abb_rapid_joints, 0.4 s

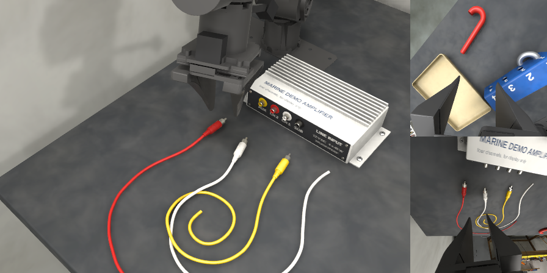R joints 18 -11 123 47 88 -3, 311 -214 882, 32 15 -93, -37 93 2, 32. L joints -11 -10 119 58 84 115, 361 302 911, 24 -6 -97, -79 -59 -16, 75. Camera 656 79 1310, -49 -47 -73, -68 74 -2
T_ROB_R: MoveAbsJ [18.1,-10.7,123.1,46.9,87.8,-3.3], vmax, fine, tool0;
T_ROB_R: g_MoveTo 32.1;
T_ROB_L: MoveAbsJ [-11.5,-10.2,119.5,57.8,83.9,114.7], vmax, fine, tool0;
T_ROB_L: g_MoveTo 75.0;

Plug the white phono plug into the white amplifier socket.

T_ROB_R: MoveAbsJ [23.1,-9.2,132.1,35.9,91.5,6.4], vmax, fine, tool0;
